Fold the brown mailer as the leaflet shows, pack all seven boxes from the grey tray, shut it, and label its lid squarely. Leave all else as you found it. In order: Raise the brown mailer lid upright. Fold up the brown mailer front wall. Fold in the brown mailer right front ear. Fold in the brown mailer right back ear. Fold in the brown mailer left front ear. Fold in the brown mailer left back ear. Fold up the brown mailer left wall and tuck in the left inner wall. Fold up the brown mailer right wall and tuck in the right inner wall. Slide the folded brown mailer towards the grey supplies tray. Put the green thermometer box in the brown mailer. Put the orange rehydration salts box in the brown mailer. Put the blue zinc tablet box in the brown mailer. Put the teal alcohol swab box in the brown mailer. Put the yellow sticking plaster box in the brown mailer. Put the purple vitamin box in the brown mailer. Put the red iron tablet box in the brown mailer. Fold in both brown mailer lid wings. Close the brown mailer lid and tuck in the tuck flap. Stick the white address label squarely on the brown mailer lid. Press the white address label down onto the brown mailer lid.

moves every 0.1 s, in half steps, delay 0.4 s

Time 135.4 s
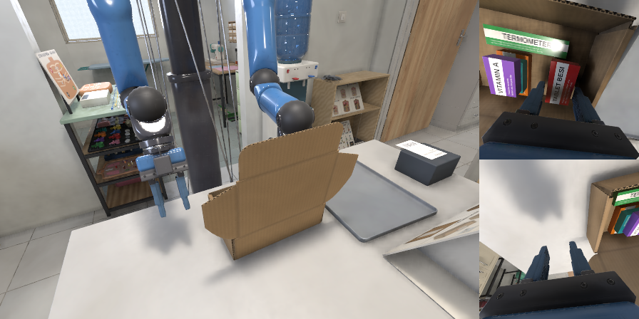C530 R460584342517591461592500539040e414545434 L529601361503600494591500541055e519541444

R512488484493470492500 L537414509472522495503
R522478469490444485504 L566434520470542500497
R527474462487434484500 L584448524471554502500
R529474461486432483500 L590454521472558504495
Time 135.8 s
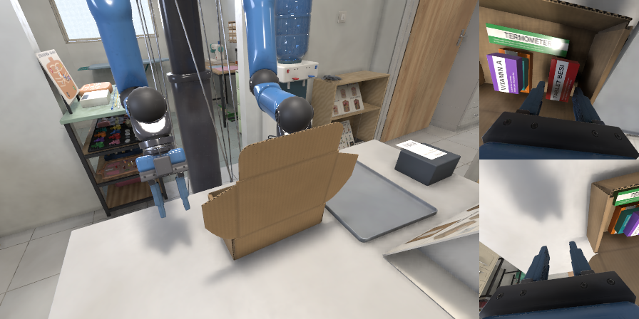C530 R460584342517591461592500540040e414545434 L530594360506599487592500540055e518542449

R529474461486430483500 L581460510471564505500
R525474463484430484500 L568464499468572504490
R523474467484430484500 L553470489465574503500
R524474469487430484500 L543474483463574504500
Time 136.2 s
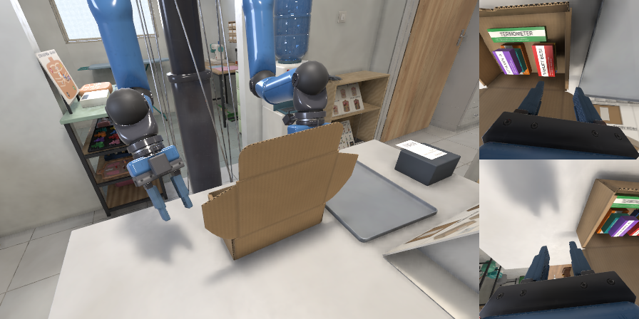C530 R465579335541585466568496573044e417545428 L544579364497594465599506508058e521544458

R522474469487432484503 L533478482466574505500
R520474470486432483500 L523480480466574505496
R518474471486430483500 L515482482466574505500
R516476475487436484500 L509482488468568504500
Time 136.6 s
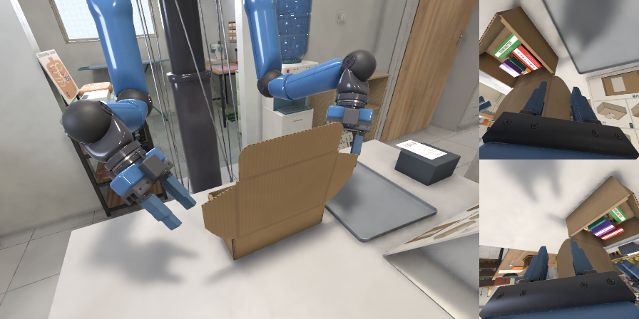C530 R470575329563576483528499596044e419544416 L557572364474584452592506461048e527543455

R508484486492462490503 L506488494479542503500
R503494496496486497503
R499498503498498501503 L497498504499502498500
R497496504500502500497 L497496504
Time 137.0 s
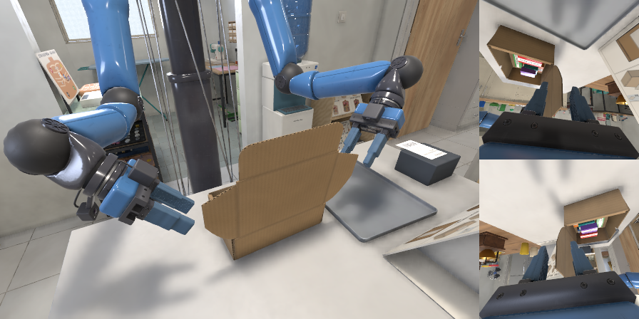C530 R475568321574566516470511595044e422536388 L563568359440568457551491414044e545535441

hold
R499500498500500500500
R501502497
hold
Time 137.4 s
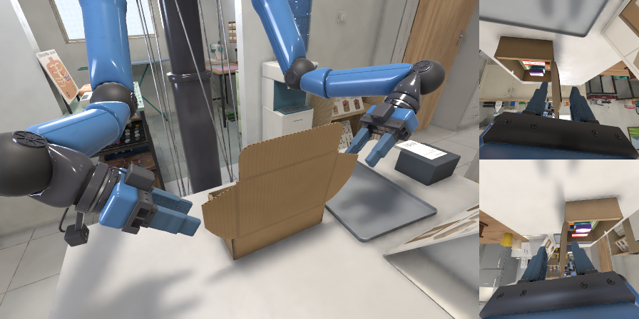C530 R476567320573564523459514590047e423534386 L563567359435565461540486409044e546534440

hold
hold
hold
hold
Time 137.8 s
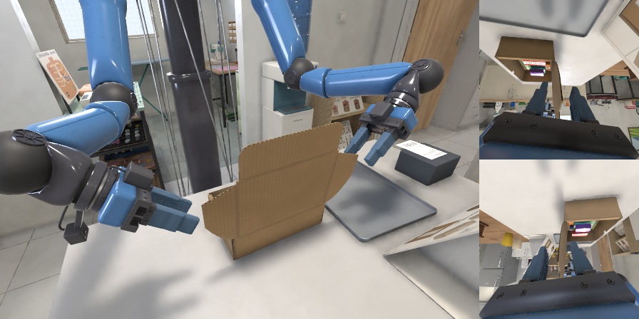C530 R476567320573564523460514590044e422534386 L563567359435565461540486409044e546534440

hold
L501502502
hold
hold
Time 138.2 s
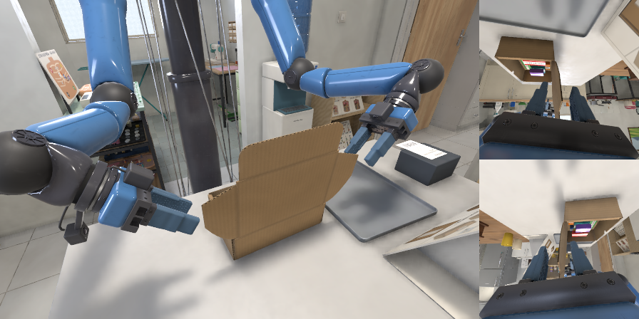C530 R476567320573564523460514590044e422534386 L563566359435565461540486409044e546534440

L500498500
R507508505506500503493 L491506496506500503494
R523522512517500509500 L475522489518500508500
R534532516525502511486 L465532483525502511487
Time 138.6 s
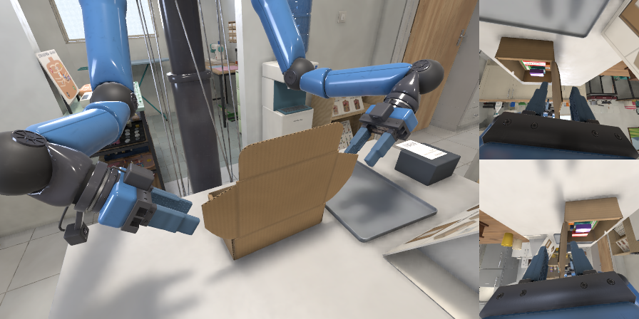C530 R476567320573564523460514590044e422534386 L563567359435565461540486409044e546534440

R537534516526502510500 L464534481526502510500
R533530514521500509480 L470530483521500509491
R526524513510500506500 L474524490
R515514510 L482516496503500501500
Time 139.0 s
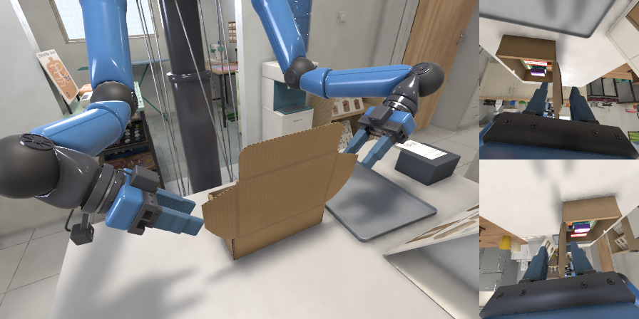C530 R478569321571565526459507591044e424533385 L560569358433565465540493409038e546533438

R507506508
hold
hold
R499500498500500500484 L502500499500500500485
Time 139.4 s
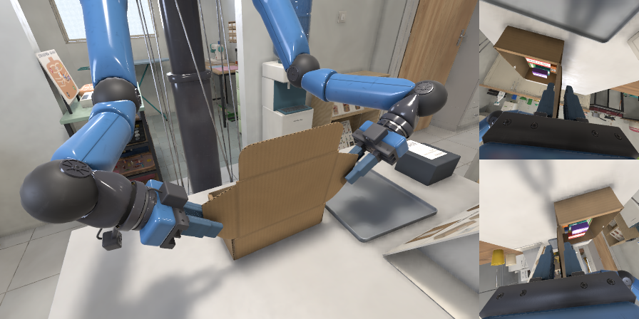C530 R485576324567565536460491591022e428531381 L554576354428565475540509409022e547530432

hold
hold
hold
hold
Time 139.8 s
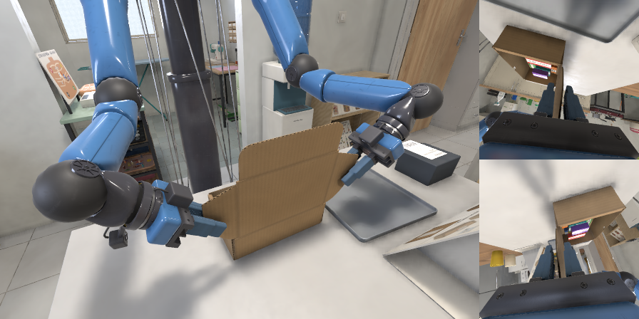C530 R486577325567565536460491591022e428531382 L552576355428565476539509408022e546531432

hold
hold
L498500501500500500497
hold
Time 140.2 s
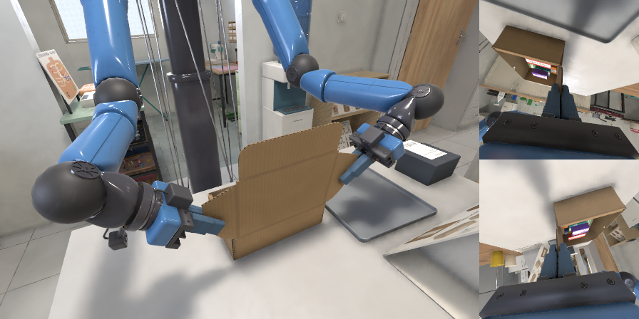C530 R486577325567565536460491591007e428531382 L553577354428565476539509408007e546530432

hold
R499498507499526503500 L494500506501474497500
R498498517498554505500 L488498511502446495500
R497498524498564505500 L485498518502436495500
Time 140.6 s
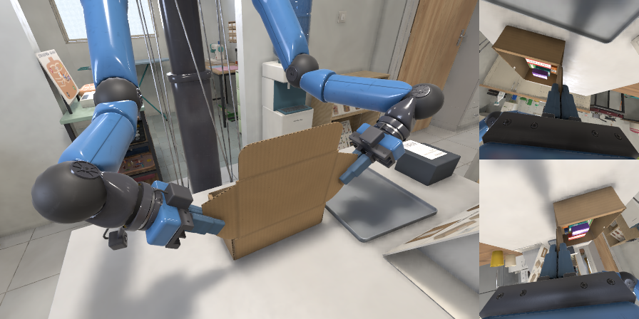C530 R486577325567565536460491591007e428531382 L553577354428565476539509409007e546530432

R500498525497564504500 L482498517502436495500
R503498521497564504500 L482500512503436496500
R506498519498564505500 L482500508503436496500
R510500517498562505500 L480500504503438496500
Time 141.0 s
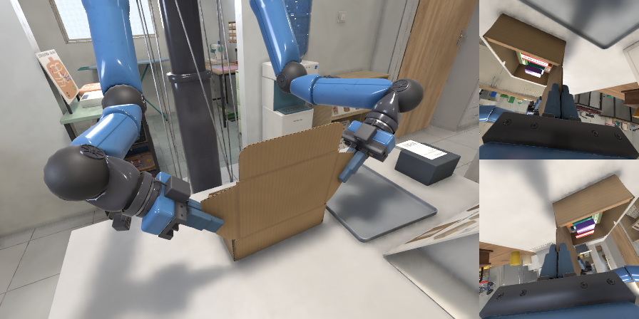C530 R485577327573567513491491599007e424540398 L551576356442568455566508426007e536539446

R511500517498562505500 L479500503503438496500
R511500517498564505500 L479500503502436495500
R513500516497564504500 L478502501502438495500
R514500513497564504500 L478502498503438496500
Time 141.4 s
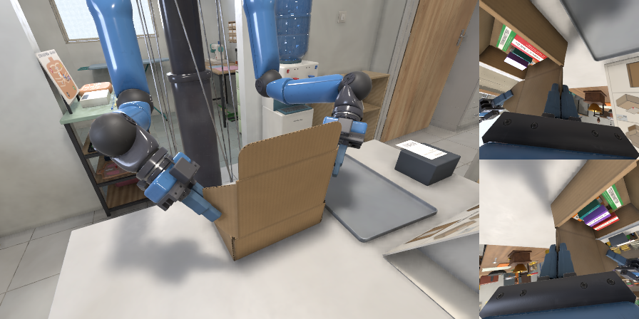C530 R486576331569570481533493594007e421544415 L549576359467570437591506460007e525544459

R515500510497562504500 L479502496503438496500
R517500509496560505500 L479502496502440495500
R515502510493554504500 L480504497499446494500
R505506513483534494500 L485508506484468493500
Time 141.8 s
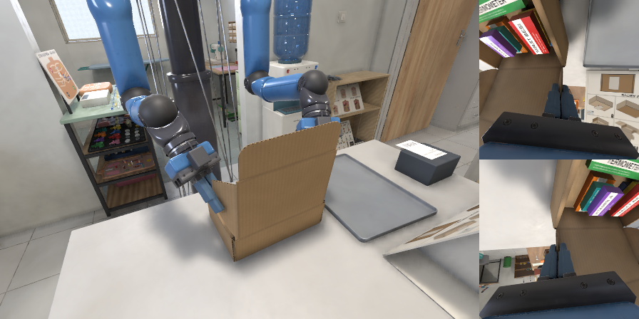C530 R488576335546572448577497563007e416545430 L544576359507572431599502513007e515545475

R496512518473512488500 L488514516473490488500
R489514522467502486500 L489516522469498485500
R491514521466500484500 L491518521467500486500
R494514517467500486500 L492518518467500486500
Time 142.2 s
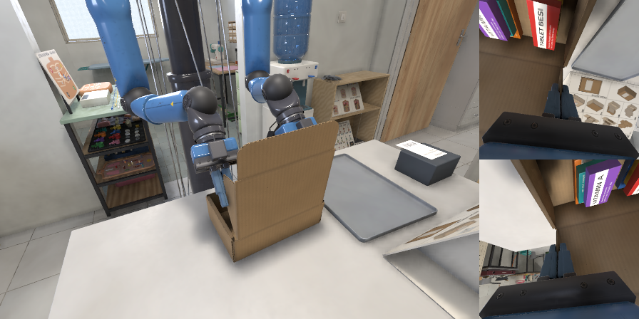C530 R491576337523570432595500532007e417545428 L541576359535570437588499548007e516545475

R494514515467500486500 L494518515470500487500
R495516512470498487500 L495520512472502486500
R493516513471496489500 L496522514473504488500
R493514513471496489500 L496522514474504490500
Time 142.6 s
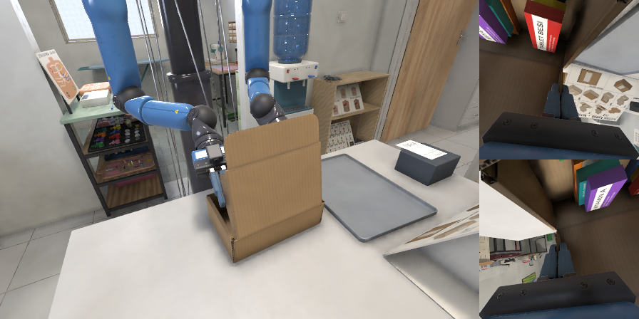C530 R489580342528545415595497530007e407544436 L539579364543544421587502549007e517544489

R493514513472498490500 L496522514475502489500
R497512511477498492500 L495518512479502491500
R500506504488498495500 L496512505489502497500
hold
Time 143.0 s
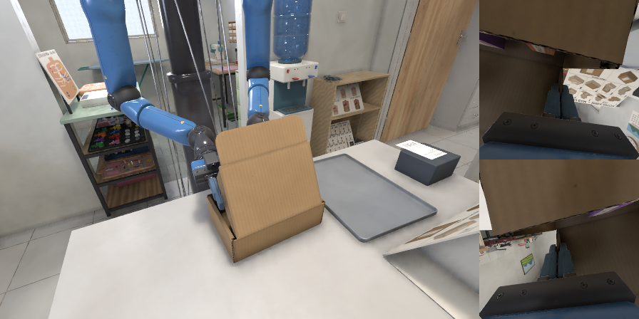C530 R487583344532525409594496532007e404544437 L538582366545524414588503547007e518543492

hold
R502498499500500500517
hold
hold
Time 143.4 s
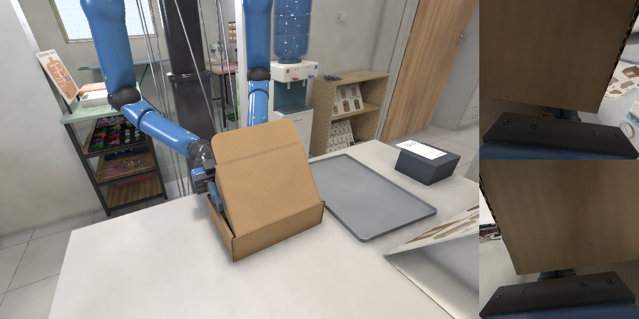C530 R487585346535511407594496535007e404544436 L537584368545509411589504545007e518543492

hold
R498498501
R481494531498496501500
R459488566500492504500
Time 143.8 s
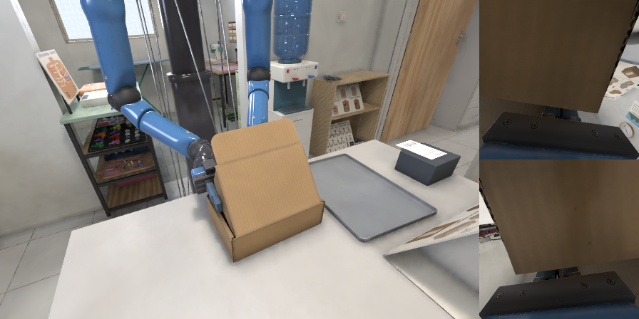C530 R487585346535511407594495535024e404544436 L537584368545509411589504545007e518543491

R456488561510492513500
R467492527522492522500
R477494508528492526500
R480492504529492527500
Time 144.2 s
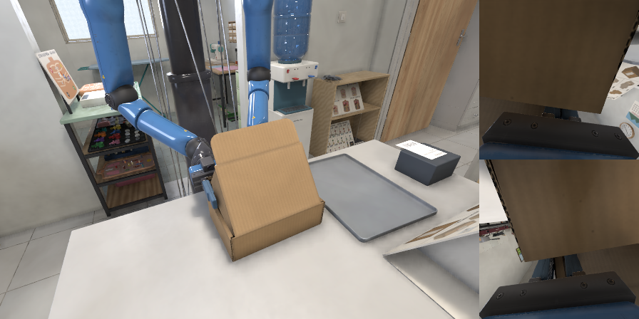C530 R483584353537511408593497537024e396542439 L537584368544509411589504545007e518543492

R481492503529492527500
R480492502529494527500
R479492500529492527500
R481486499523482533500
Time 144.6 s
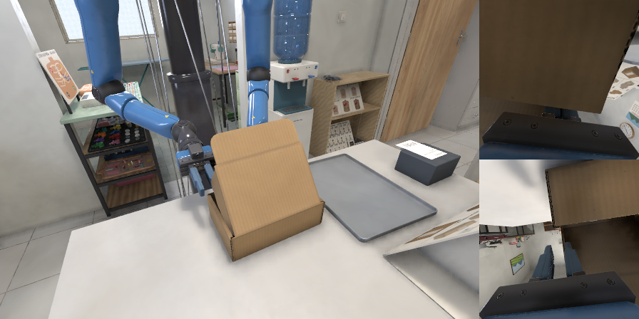C530 R477582357539535415590506543024e388539446 L537584368545510411589504545007e518543491

R483480498513472541500
R484474495507466546500
R483468491503458551500
R485460485501450555506
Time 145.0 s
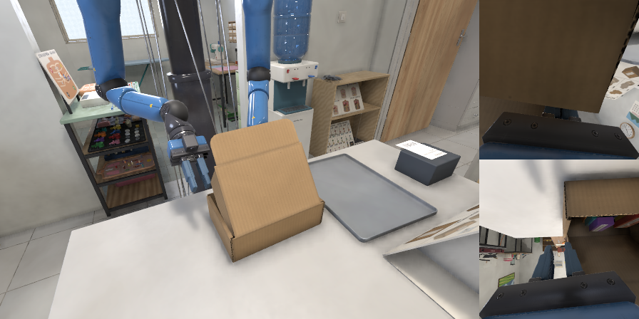C530 R472579357535559427584515552024e390538451 L537584368545510411589504545007e518543491

R493450479499446556500
R505440472495446553519
R523426462492446548500
R537414456492446543532
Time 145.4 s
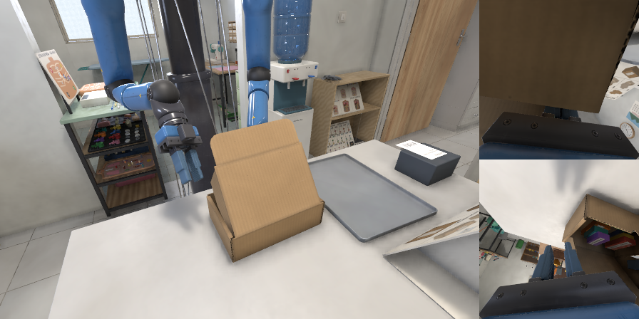C530 R469573356531572438559537572024e395540451 L537584368545510411589504545007e518543491

R543410453492446539500
R548416459491450537508
R562440484495462528500
R576466513498478517500
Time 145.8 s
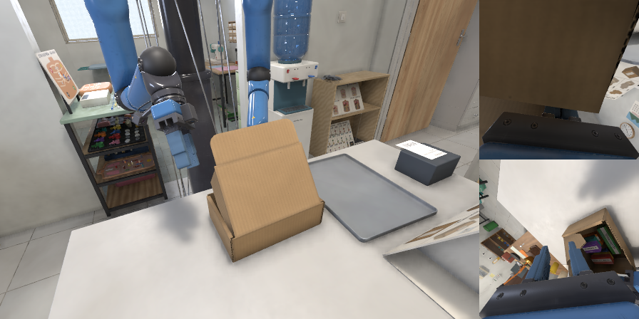C530 R472556348526581447502554584052e413545434 L537584368545510411589504545007e518543491

R587488537499490507500
R592502550501498502500
R581512556505500502500
R561520556508500502505
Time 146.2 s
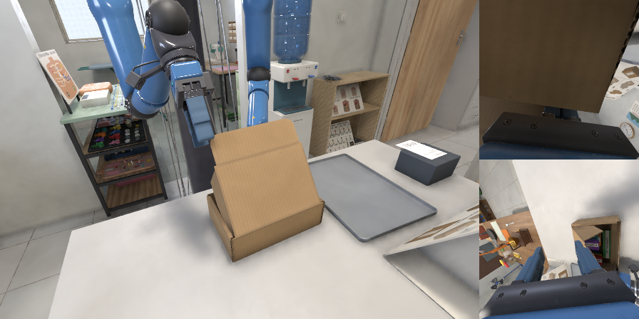C530 R483543344523584451468554578060e426544419 L537584368545510411589504545007e518543492

R538530552509500504500
R517538548509500504500
R502550536
R497560523
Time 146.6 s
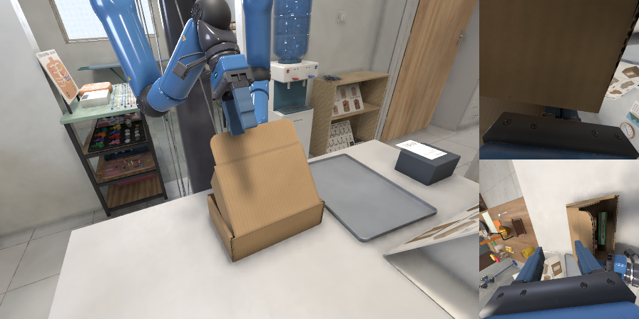C530 R503545356521586454465551579060e436542417 L537584368544510411589504545007e518543491

R498568505
R503570494499500498487
R507562487
R505550488
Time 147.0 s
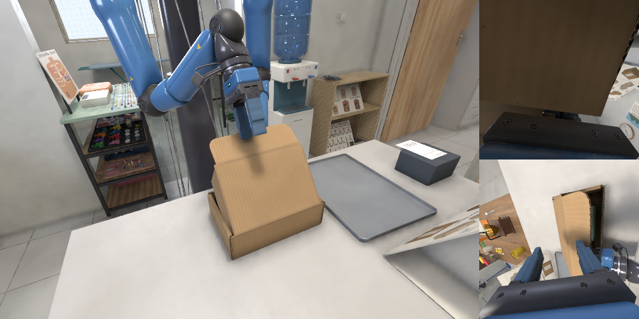C530 R504554364519588457464547581065e432544421 L537585368544510411589504545007e518543491

R502536492
hold
hold
hold
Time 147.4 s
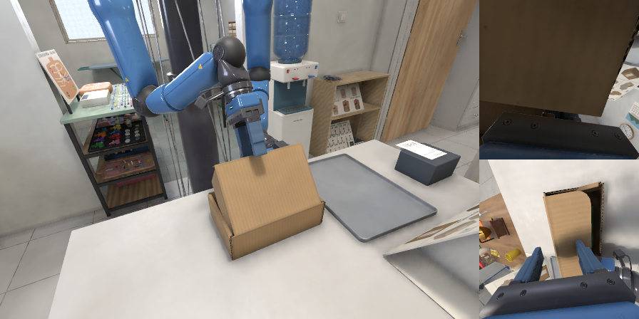C530 R505565363519588457464547581064e429544422 L537585368544510411589504545007e518543491

hold
hold
L498500501500502500515
hold
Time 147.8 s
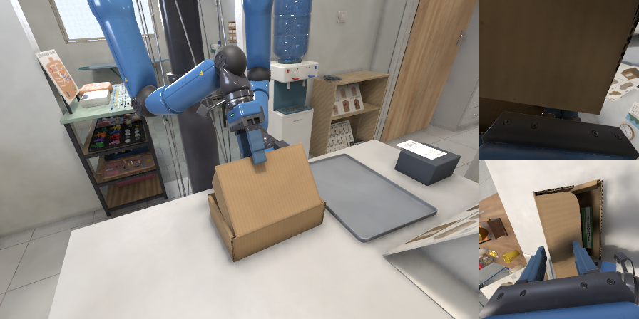C530 R505568363520588457464547580052e428544423 L537585368545511411589504545007e518543491

hold
hold
hold
hold
L496498509
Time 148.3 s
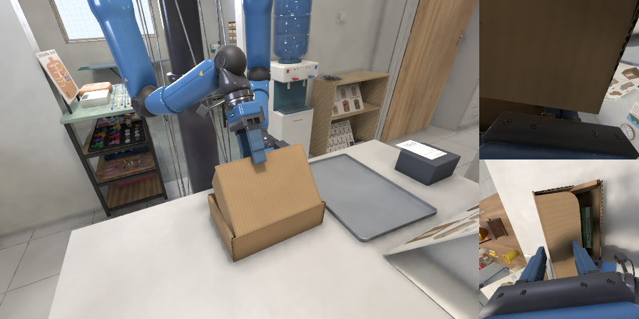C530 R505568363520588457464547580052e428544423 L537585368544511411589504545007e518543491

L478494542501500497500
L464492571505502497500
L478492567519502505500
R499502498500500500500 L500494553533502514500
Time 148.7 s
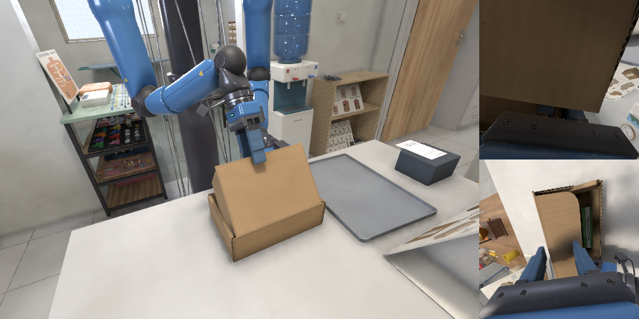C530 R505568363520588457464547580052e428544423 L536584369544511411589504544022e518543492

L509498536537504516500
L513498520533504514500
L516498512533502514500
L517500514535502513500
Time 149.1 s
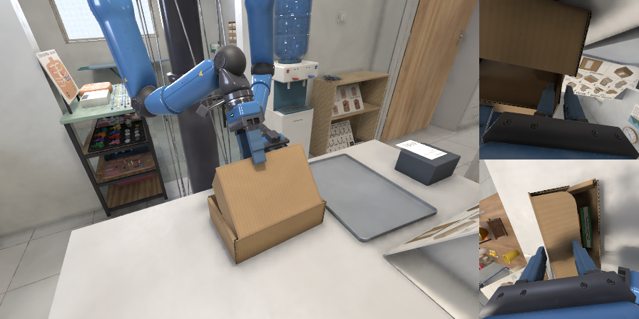C530 R505568363520588457464547580052e428544423 L532583381543521412590502544022e523540502

L514502513533508509500
L512502505530518504500
L512500500527526499500
L511500499524528498500
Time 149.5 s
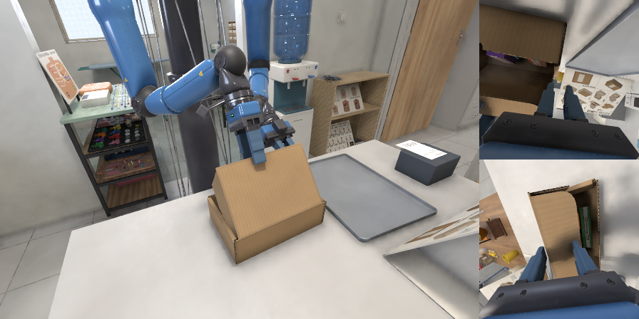C530 R505568363520588458464547581052e428544423 L536582386537550422591500542022e518536511

L511500499526528497500
L514500497532538496500
L520502496541550496500
L523502492544558494509
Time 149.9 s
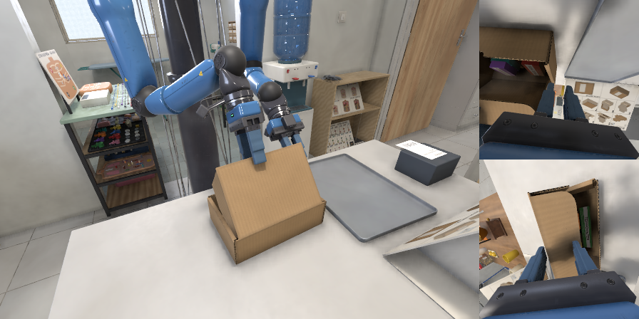C530 R505568363520588458464547581052e428544423 L538583387524566429596494526022e509538507

L517506486544568494500
L510512476538578495529
L499518462529586498500
L488522454519590501527
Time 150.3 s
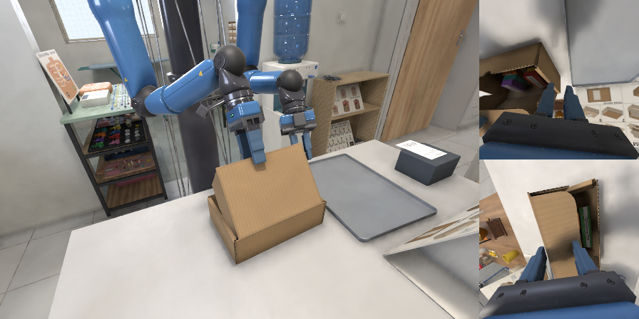C530 R505568363520588458464547581052e428544423 L542583386504583445599488489022e507543491

L485522453515592503500
L487520459514580504500
L494510476508544502500
L499502494502514499500
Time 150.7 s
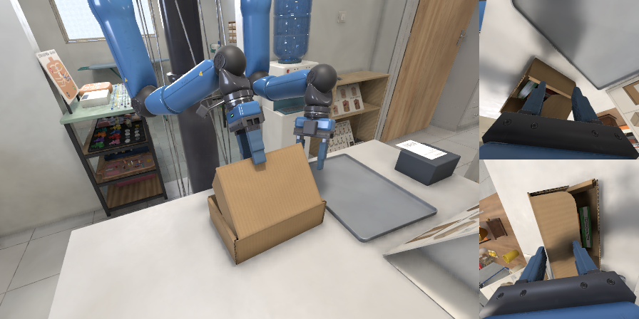C530 R505568363520588458464547581052e428544423 L542586379479593470572494431064e518545467

hold
hold
hold
hold
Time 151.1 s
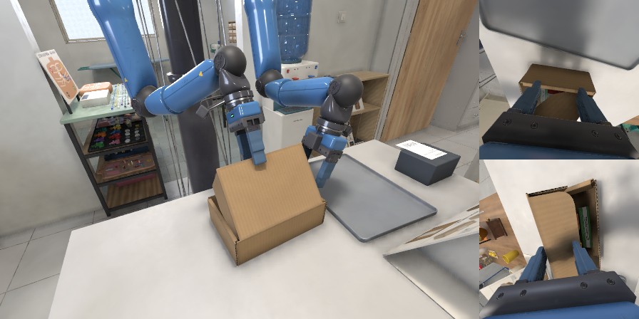C530 R505568362520588458464547581052e428544423 L541589373469594486541500409070e525543453

L497512495500494500500
L494524494500492500500
L494526497
R502504499500498500503 L497522499500498500500
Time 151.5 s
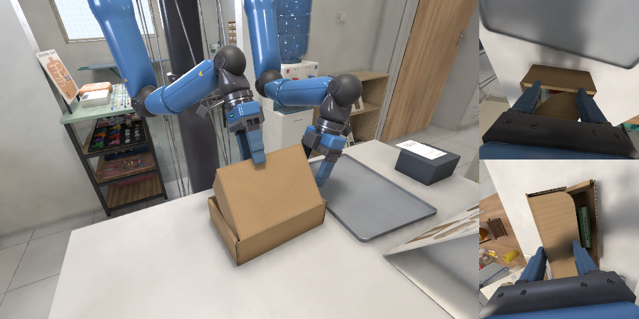C530 R505568363520588458464547581052e428544423 L540589374469594486541499409070e524543454

R502518499506496503500 L500514500
R500536500512494505500 L500512500
R499542503506494503500
R497540506495498498500
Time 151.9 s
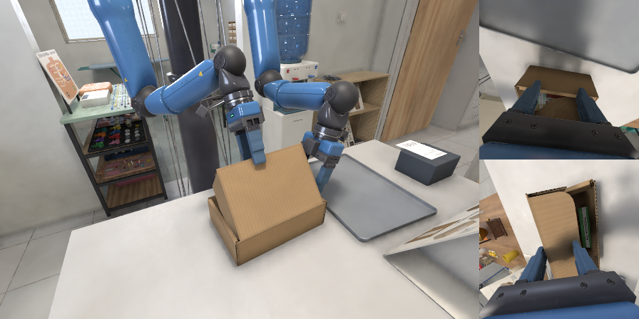C530 R505568363520588458463547580052e428544423 L540593373470594484544499410070e524543454

R496538509487500493500
R496536509482500492497
R495534507478500489500
R497534506477500488500
